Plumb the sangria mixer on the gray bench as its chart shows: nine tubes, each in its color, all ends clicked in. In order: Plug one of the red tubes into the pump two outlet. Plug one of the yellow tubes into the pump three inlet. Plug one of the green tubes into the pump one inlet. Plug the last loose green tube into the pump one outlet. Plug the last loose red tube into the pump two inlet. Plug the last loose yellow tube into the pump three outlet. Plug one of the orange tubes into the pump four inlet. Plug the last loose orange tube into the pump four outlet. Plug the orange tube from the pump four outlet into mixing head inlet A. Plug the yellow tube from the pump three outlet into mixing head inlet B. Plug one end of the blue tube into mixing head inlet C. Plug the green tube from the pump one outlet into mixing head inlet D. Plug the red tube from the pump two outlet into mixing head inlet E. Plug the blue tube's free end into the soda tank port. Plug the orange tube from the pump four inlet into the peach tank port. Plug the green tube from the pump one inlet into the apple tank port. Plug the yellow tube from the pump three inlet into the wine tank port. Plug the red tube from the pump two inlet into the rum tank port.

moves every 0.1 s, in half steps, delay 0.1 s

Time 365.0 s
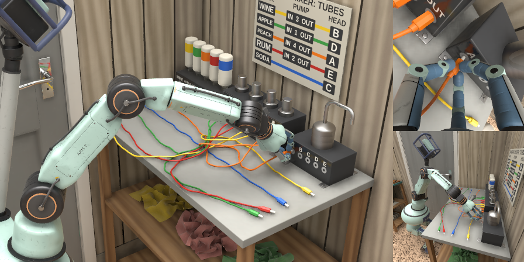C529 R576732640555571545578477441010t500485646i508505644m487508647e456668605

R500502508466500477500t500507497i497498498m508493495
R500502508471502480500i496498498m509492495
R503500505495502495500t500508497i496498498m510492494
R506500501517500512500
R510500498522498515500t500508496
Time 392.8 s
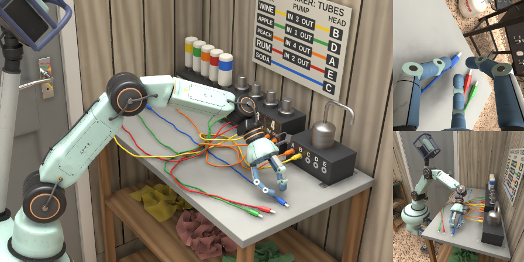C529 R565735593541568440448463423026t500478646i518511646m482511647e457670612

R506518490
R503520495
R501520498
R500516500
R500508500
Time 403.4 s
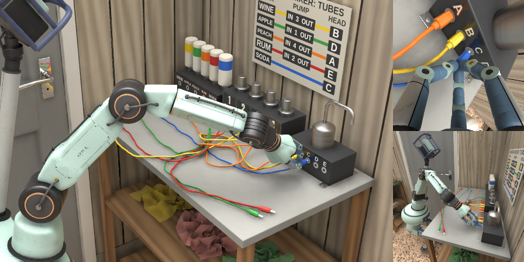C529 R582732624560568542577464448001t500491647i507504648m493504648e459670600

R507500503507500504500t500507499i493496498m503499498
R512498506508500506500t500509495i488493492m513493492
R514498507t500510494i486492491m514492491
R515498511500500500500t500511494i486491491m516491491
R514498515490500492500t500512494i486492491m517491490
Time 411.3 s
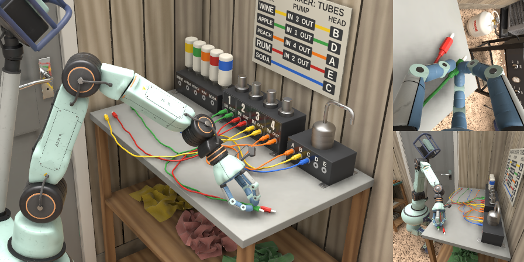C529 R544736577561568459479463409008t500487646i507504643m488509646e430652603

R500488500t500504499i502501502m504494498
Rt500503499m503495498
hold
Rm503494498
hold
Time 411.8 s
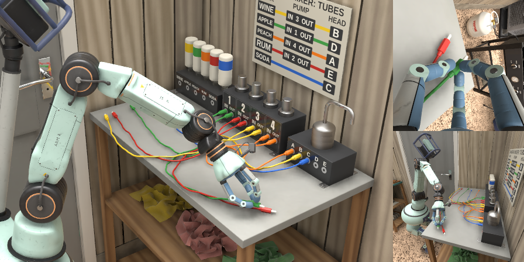C529 R544734577560568459479463409010t500486646i509505645m488509647e428652603

R500498500
R502484501500496500500
R505470505502492501500
R508468508503486503500
R515472513503480505500
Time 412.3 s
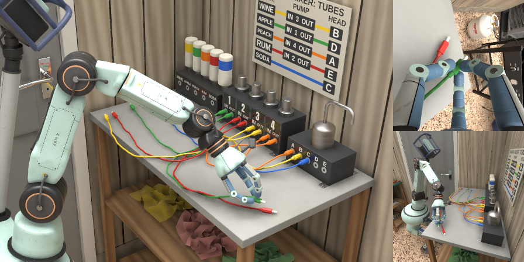C529 R545729578562569462483464408010t500486646i509505645m487508647e427651602

R521476518505478505500
R523480521505476505500
R526488523503474505500
R528492524504472507500
R531494526504470507500
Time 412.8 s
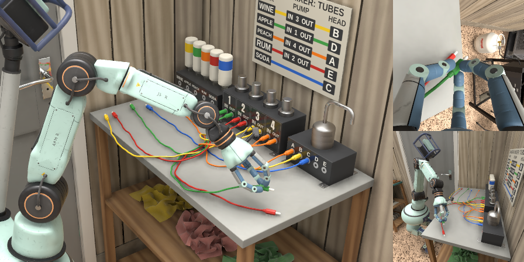C529 R551724583564573478506467406010t500486646i509505645m487508647e427651602

R532496530503468505500
R534500533503466505500
R537500535503466505500t500504498i499500499
R540502538503464503500
R540504538502462501500t500505498i498499499m505494497
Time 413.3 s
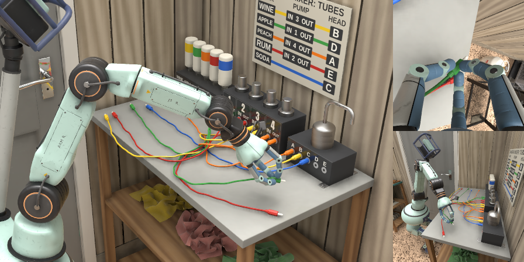C529 R561724592563578499535471411010t500486646i508505644m487508647e435654600

R540506538502462500500t500506498i498499499m506493496
R540506538501462498500t500507497i497498498m507493495
R540508538501462496500i497498498m508492495
R542510540503462493500t500508496i496498498m509491494
R545512543504464491500i497498499
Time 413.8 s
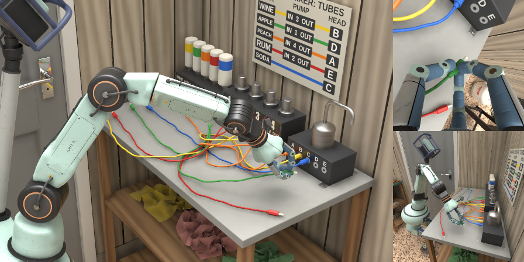C529 R572726604560577522564471429007t500486646i506504643m487508646e447660598

R545516545506464490500i498499499
R547520543506470492500i499499499
R548522538504476493500
R538522530503484495500
R525516521503492497500
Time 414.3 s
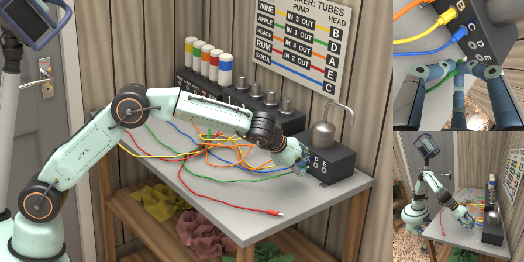C529 R584731615556572541579468447007t500487646i505503642m487508646e462671596

R513508511t500507497i501500501m507492496
Rt500505497i503501501m505493496
R500500500500500498500
Ri501500501
Rt500504498i502501501m503495498
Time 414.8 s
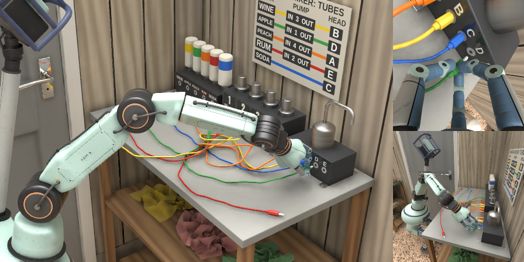C529 R587732617556571543580468449009t500486646i508504643m487508646e465675596

hold
Rt500504499
hold
hold
hold
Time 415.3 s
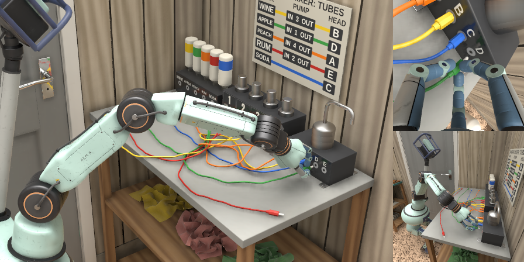C529 R587732617556571543580468449010t500486646i509505644m487508647e465675596

hold
hold
R505498503499496502500
R507498504497490505500
R510500506
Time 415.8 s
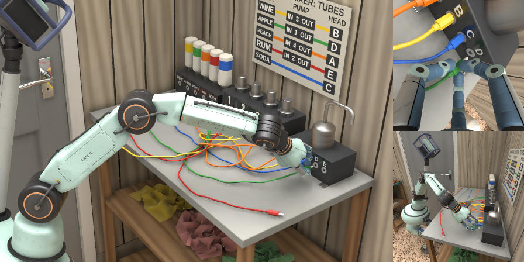C529 R587732618554572543581468451010t500486646i509505644m487508647e466676596

R512500507502498501500
R512500506510500506500
R513500503519500512500
R513500501524500517500
R508500500520500514500i499500500
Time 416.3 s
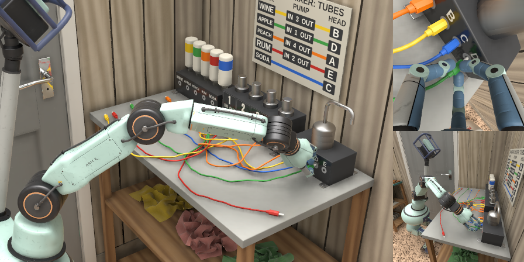C529 R590732619548571551584479450010t500486646i509505644m486508647e472682594

R505500503500500500500t500505497i498499499m505495497
R502500508480498486500t500506497i497499499m507494497
R500500510470500478500i499499499m505495497
R500502508468500477500i499499500m507495497
R500502510468500477500t500507497i498499499m508494496
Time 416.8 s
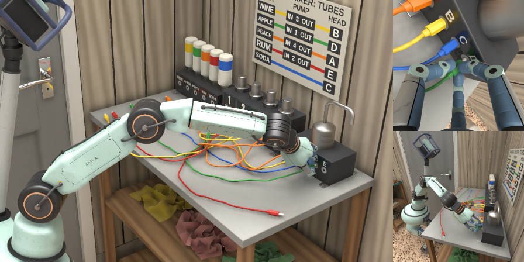C529 R591732620553572544582469453009t500486646i507504643m486508647e472682595

R502502508473500480500i497499498m509494495
R503500505493500496500t500508496i496498498m511494495
R504500501515500511500t500508496i497498498
R505502497522500515500i498499499
R506502499517500512500m510493495
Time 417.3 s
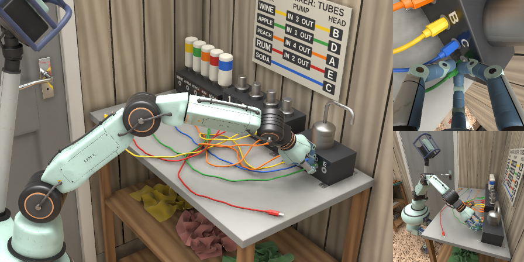C529 R591732621556573540581462455007t500487646i506503642m487508646e469679598

R504500501510500508500
hold
hold
R500500500t500506497i499499499m507495496
Rt500502499i499500500m503498499
R498500499500500498500t500499500i501500500m499500500
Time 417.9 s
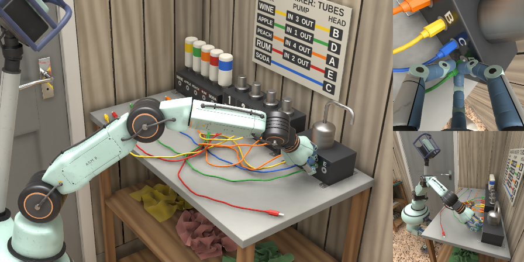C529 R591732621553573544582469453007t500487646i506503642m487508647e471682596

R493500496501502496500t500497500i503501500m498501500
R488500493501504494500m498501500
R483500490501506494500
R483500488500506492500i502502501
R485500489500506492500t500499501i504503503
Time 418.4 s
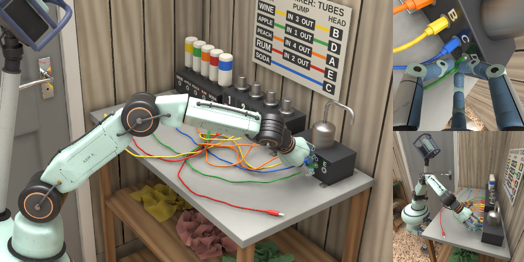C529 R589732619557570543580466450013t500484646i508504642m485510647e467677597

R490500492i505504504
Rt500499501i505503503
R500502500t500499500i504502502
Ri503502501
hold
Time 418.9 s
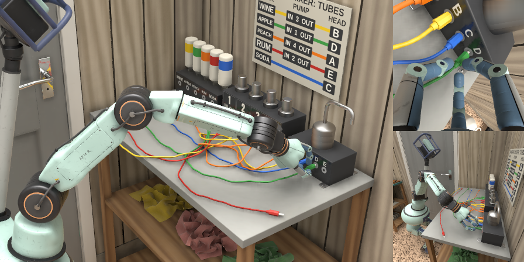C529 R587732617560568542577463448018t500482647i514508646m485510647e464673597

hold
R498500499t500505500i496498500m505497500
hold
Rt500505500m505496500
Rt500505500i496497500m505496500
Rt500505500i496497500m505496500
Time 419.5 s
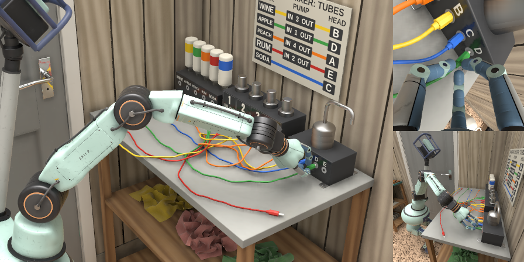C529 R587732617560568542577463448010t500487647i512507647m489507647e463673597

Rt500505500i496497500m505497499
R500500500503500503500t500505500i495497500m505497499
R502500500507500504500t500505500i495498500
R506498501507500504500t500502499i498499499
R509498504507500504500t500506496i492495494m509495494
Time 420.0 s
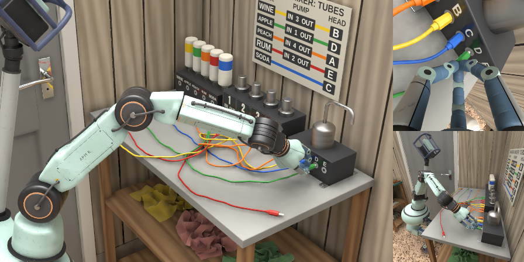C529 R587732617559568544578467447000t500493648i507504648m493504648e464674596

R512500509t500509495i489494493m512493493
R515498511500500500500t500510495i488493493m513492492
R513498513490500494500t500508497i491495496m511494495
R512500518483500488500i493496496m511495495
R513502520479500482500
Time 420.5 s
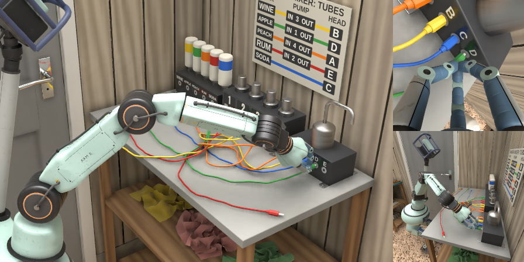C529 R589731618559569542578465448000t500492647i506503646m493502648e466676596

R515504519482500484500
R511508510495500497500t500508496i492495495
R504504499512500507500i492495495
R496502493515500511500
R489500488510500508500i491494495m510493493
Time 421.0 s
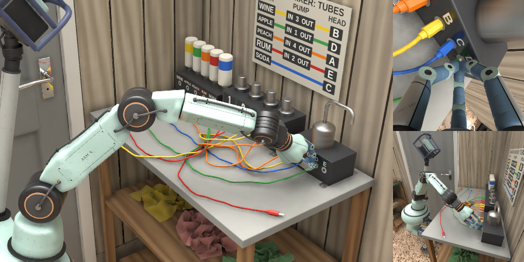C529 R591730620562568539576460449000t500494647i506504647m494505648e465675599

R490500492t500508496i490494494m511492493
R495500497502500501500t500509495i489493493m513492492
Rt500510494i488492492m514492491
Rt500511494i487492491m515491490
hold
Rt500505496i492495494m509494493
Rt500495499i502501498m498500497
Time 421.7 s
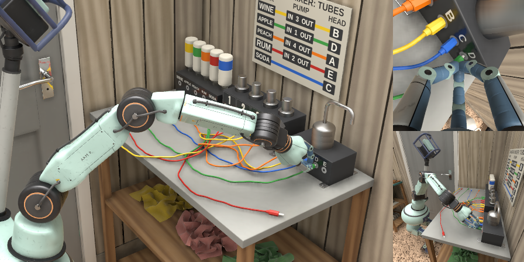C529 R589730619560568542577463448000t500494647i506504646m494504648e465675597

Rt500489500i509505500m491505499
Rt500489500i509505501m490505500
Rt500492501m492505501
Ri504502501
hold
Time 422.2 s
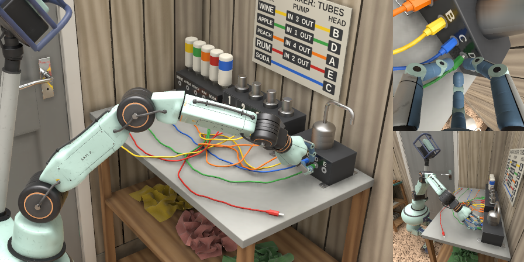C529 R589730619560568542577464448018t500482647i515508646m485508646e465675597

hold
R498500499
R495502497
R495504495
R492508494
R490508492
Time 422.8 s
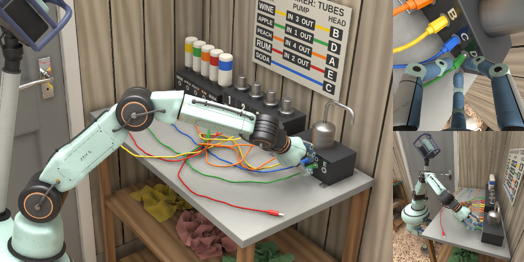C529 R588731618560568542577463448020t500481647i516509647m484509647e465674597

R490508494
R495504497
hold
hold
Rt500506500i495497500m504498500
R500500498
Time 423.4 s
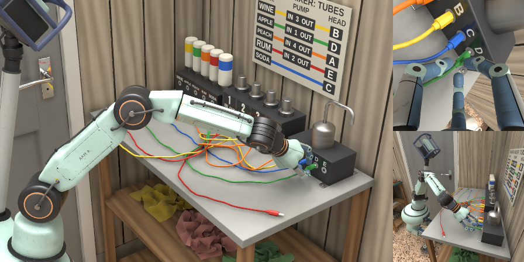C529 R587732617560568542577463448020t500481647i516509647m484509647e463673597

Rt500506500m504497500
Rt500506500i495497500m504497500
Rt500506500i495497500m504497500
Rt500506500i495497500m505498500
Rt500505500i495497500m505498500
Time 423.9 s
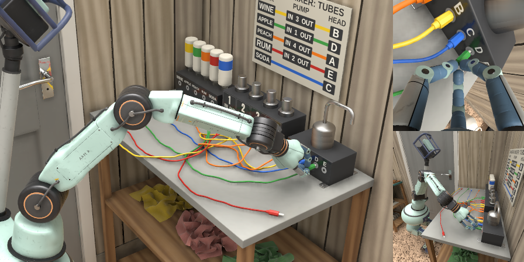C529 R586732617560568542577464448005t500491647i509505647m489506647e463673597

Ri496498499m505497499
Rt500507499i494496499m505497499
Ri493496498m506496499
Rm506496499
R500500502m507495499
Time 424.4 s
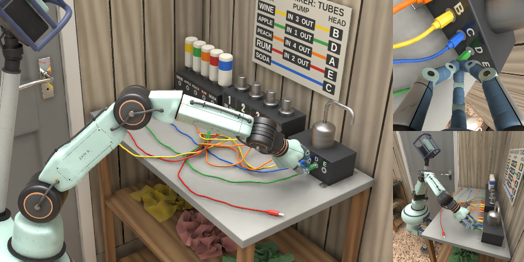C529 R586732617560568542577464448000t500494649i506505649m493505649e463673597

R500500502502500501500t500514493i485490490m514492491
R502500500505500503500t500525484i471482477m528484477
R504500501507500504500t500502497i497498497m503498497
R507500504507500504500t500530479i466479469m532480470
R512498507505500505500t500528482i468481472m530482473
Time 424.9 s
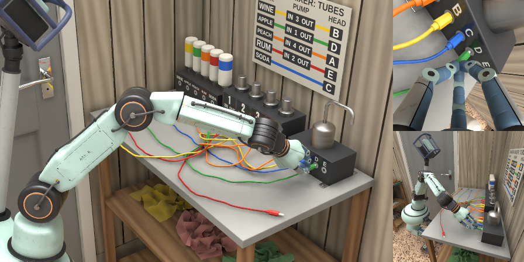C529 R586732617559568544578467447000t500495648i506504649m494504649e464674596

R517498510t500527483i470482475m529482475
R518498514495500497500t500500499i499498499m502498499
R516498517487500489500t500523486i473483479m526484480
R517502519480500484500t500520489i478486484m522488485
R509504514478500483500t500502498i498498498m503498498
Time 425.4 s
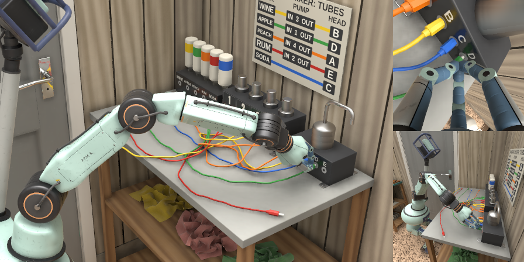C529 R590731619560568542578465448000t500494648i505504648m494504648e466676597

R506502507
R506504501505500505500t500516492i481487488m518489488
R499502494515500511500t500513495i486490492m513492492
R489498488514500509500t500512496i488492494m511492494
R487498487t500502498i498497497m503497498
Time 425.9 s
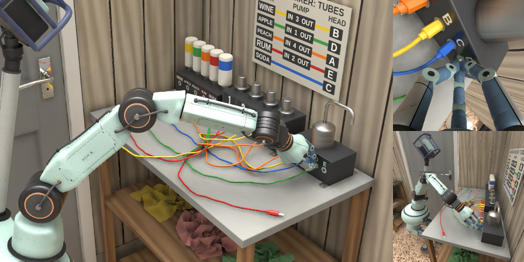C529 R591731620561568540577461449000t500495648i506505649m494505648e466676598

R492498492502500501500t500501498
hold
R500500500t500504498i495496497m505496497
Rt500508496i489493494m510493494
Rt500509495i488493493m512492493
Ri489493494m511493494
Rt500506496i492494494m509494494
Rt500499498i499499497m501499497
R498500499t500491499i507503498m493503498
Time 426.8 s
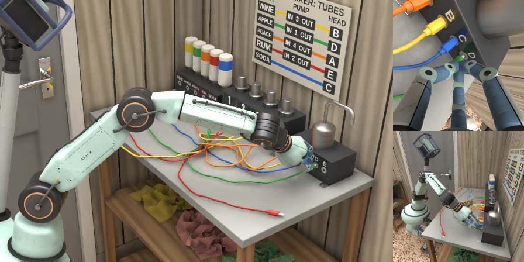C529 R589730619560568542577463448000t500493647i506504648m494504648e465675597

Rt500489499i509505499m490505499
R495504497
R492508494
R490508492
R490508492
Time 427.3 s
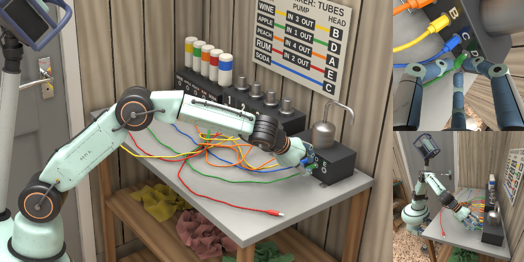C529 R588731618560568542577463448019t500482646i515508646m484509647e464674597

R493506496
hold
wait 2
Rt500504500i496498500m505498500
R500500498
Rt500504500i496498500m505498500
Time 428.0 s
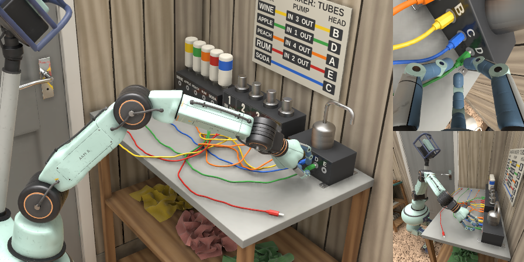C529 R586732617560568542577463448019t500483646i515509647m484509647e463673597

Rt500504501i496497500m505497500
Rt500504500i496497500m504497500
Rt500504500i496497500m505497500
Rt500505500i495498500m505497500
Rt500505500i495498500m505497500
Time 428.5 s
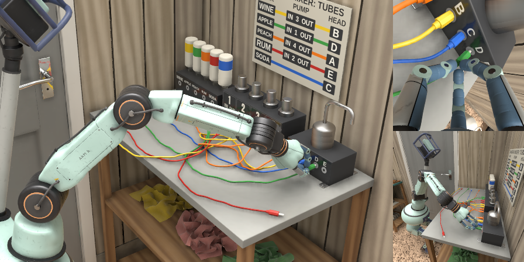C529 R586732617560568542577463448004t500489646i509505647m491505647e463673597

Rt500505500i496498500
Rt500504498i494496497m507496496
Rt500505498i493496496m508495496
Rt500516490i479488485m522487484
Rt500528481i467481470m534480469
Rt500534473i461478457m540477456
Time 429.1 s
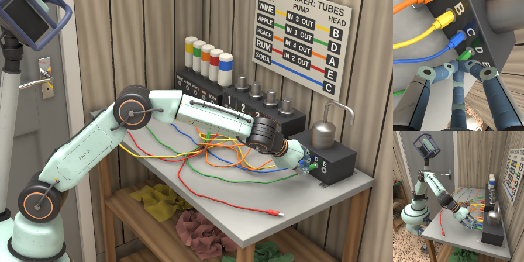C529 R586732617560568542577463448000t500493647i506503647m495503647e463673597

R500500502502500501500t500533474i461478458
R502500501505500503500t500527480i466481467m534480466
R504498501507500504500t500523485i471483475m530482474
R507498503508500506500t500519488i475486480m526485479
R512498507505500505500t500515491i479488485m521487484
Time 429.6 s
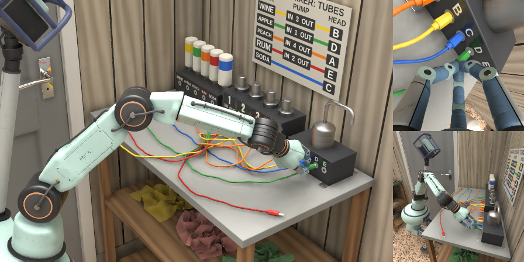C529 R587732617559568544578467447000t500494646i505503647m495503647e464674596

R517498512t500511494i484491490m516490489
R518498514497500497500i485492490m515491489
R514498517487500489500t500507497i490495495m511494494
R509500514480500486500i490495494m510494494
R507502513478500485500t500508496i489494493m511493493
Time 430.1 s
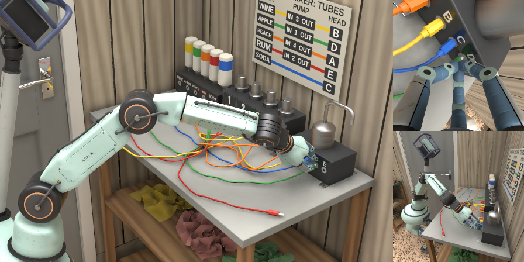C529 R590731620561568541577462448000t500493647i506503648m494504648e466676597

R506502509t500509495i488493492m513492492
R505502503505500503500t500507497i491495495m510494494
R499502494515500511500
R489500486512500509500
R485498487507500504500t500507496i490494494
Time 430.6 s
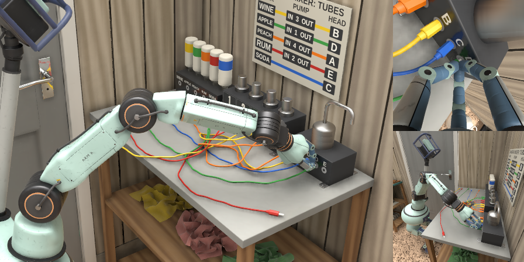C529 R591731620561568540577461449000t500493647i506504648m495504648e466676598

R490498494t500508496i489494493m511493493
Rt500509495i488493492m512492492
Rt500510495i487492492m513492491
Rt500511494i486492491m514491490
Rt500508495i488493492m512493492
R498498500t500500498i496498496m503498496
Rt500491499i506504498m493503498
